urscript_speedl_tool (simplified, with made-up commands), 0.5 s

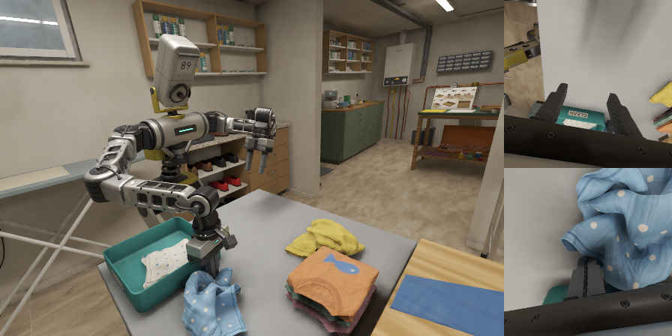R -133 446 486, -1 100 -3, -50 -3 -87, 2. L -11 289 854, -24 94 -24, 71 0 -70, 60. Base. Camera 460, -2 31 95, 100 7 0

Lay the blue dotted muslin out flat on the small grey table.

right: speedl(in_tool([0.008, -0.009, -0.070, 0.03, -0.01, 0.07]), a=5)
right: rq_move(255)
left: speedl(in_tool([0.000, 0.000, 0.000, 0.00, 0.00, 0.00]), a=5)
left: rq_move(116)
set_base([0.000, 0.000, 0.000])
